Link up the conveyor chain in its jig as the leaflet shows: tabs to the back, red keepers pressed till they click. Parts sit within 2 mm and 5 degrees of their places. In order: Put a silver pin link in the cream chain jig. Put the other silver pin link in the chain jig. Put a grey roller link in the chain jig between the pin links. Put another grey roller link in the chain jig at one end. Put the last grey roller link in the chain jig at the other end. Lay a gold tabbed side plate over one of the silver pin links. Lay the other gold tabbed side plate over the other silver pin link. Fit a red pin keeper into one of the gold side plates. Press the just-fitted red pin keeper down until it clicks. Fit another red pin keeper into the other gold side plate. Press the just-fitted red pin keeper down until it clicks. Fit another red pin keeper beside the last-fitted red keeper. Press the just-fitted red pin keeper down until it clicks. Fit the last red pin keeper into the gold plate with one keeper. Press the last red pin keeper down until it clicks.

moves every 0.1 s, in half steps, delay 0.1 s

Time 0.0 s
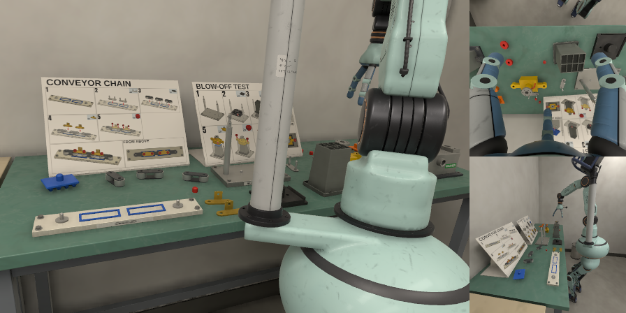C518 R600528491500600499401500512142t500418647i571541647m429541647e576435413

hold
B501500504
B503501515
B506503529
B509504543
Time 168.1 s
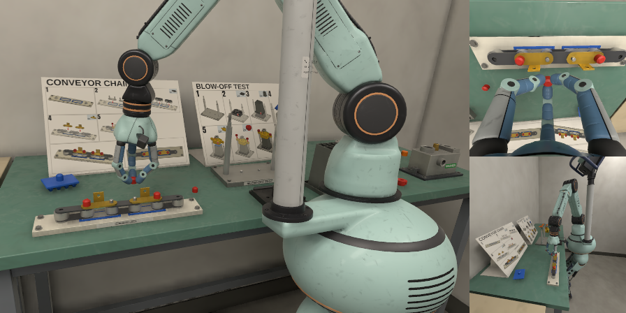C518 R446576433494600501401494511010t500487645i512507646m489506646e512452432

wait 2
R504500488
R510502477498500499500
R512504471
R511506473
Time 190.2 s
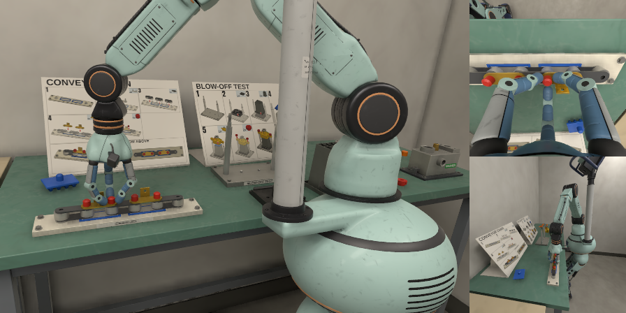C518 R437584422500600500401500511016t500484647i514508647m487508647e500462427

Rt500500499i495497500m505497500
Rt500502499i498499499m502499499
Rt500506497i494496496m506496496
Rt500510496i489494493m510494493
Rt500512495i487492492m513492492
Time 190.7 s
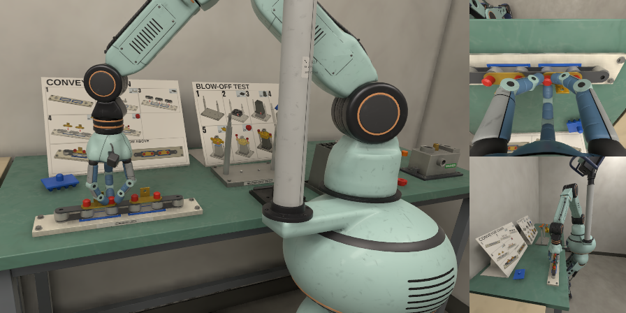C518 R437584422500600500401500511011t500486647i512507647m489506647e500462427

R500498500
R500496500m512493493
R500496500
R500496500
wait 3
R500500500t500505498i494496497m506496497
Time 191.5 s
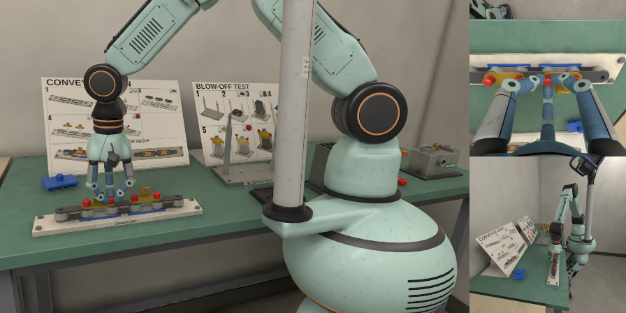C518 R437584422500600500401500511011t500486647i512507647m489506647e500462427

R500502500t500501500i499500500m501500500
Rt500498500i502501500m498501500
Rt500496500i504502500m496502500
Rt500496499i504502499m496502499
hold
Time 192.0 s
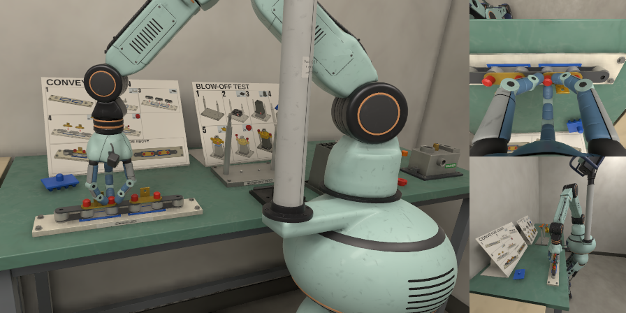C518 R437584422500600500401500511017t500482647i514509647m487508647e500462427

Rm497502500
Rm498501500
hold
hold
R500488500t500488500i511506500m489506500
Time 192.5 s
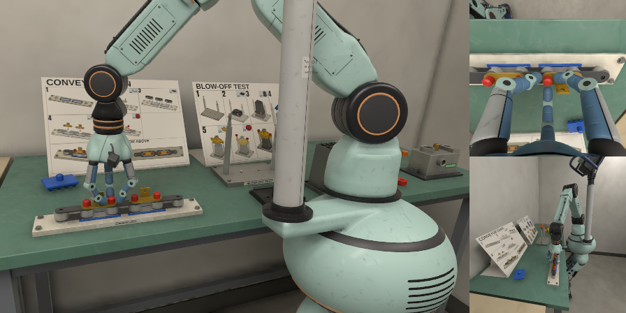C518 R437584422500600500401500511023t500481646i517510646m483510646e500462427

R500470503t500476500i521512500m479512500
R503446510t500477500i520511500m480512500
R503428520
R505428529t500495500i506503500
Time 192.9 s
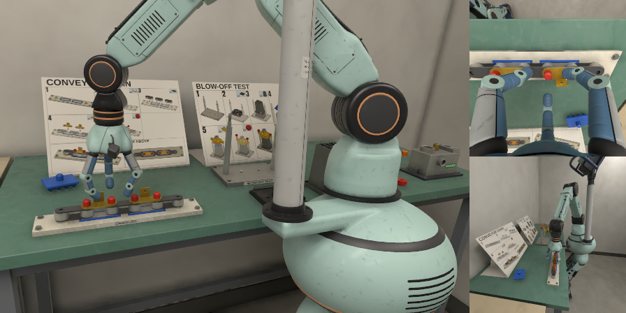C518 R437576423500600500401500511067t500457647i535520647m465520647e506457428

R505442534
R504458528
R503474520
R500488510
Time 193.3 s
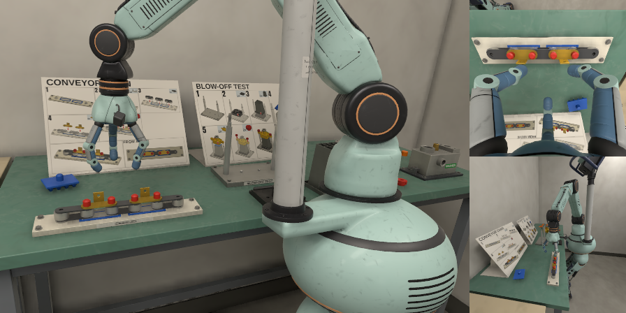C518 R438564429500600500401500511073t500455647i539522647m461523647e511453430

R500496503
hold
hold
hold
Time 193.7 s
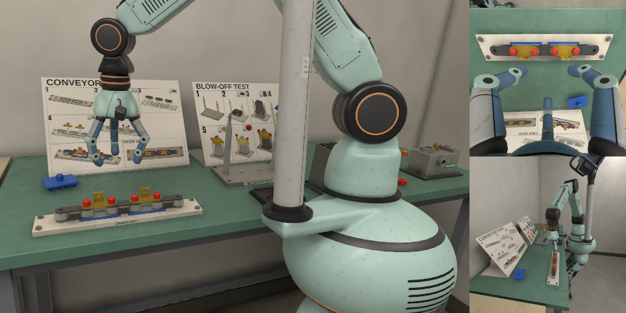C518 R438563430500600500401500511074t500455647i539522647m461523647e511453430

hold
hold
hold
hold
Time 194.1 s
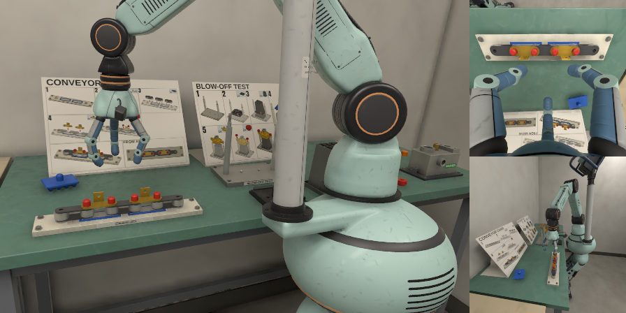C518 R438563430500600500401500511074t500455647i539522647m461523647e511453430

hold
hold
hold
hold
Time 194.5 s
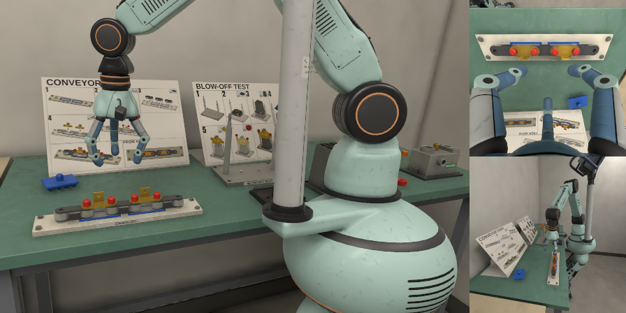C518 R438563430500600500401500511074t500455647i539522647m461523647e511453430

done
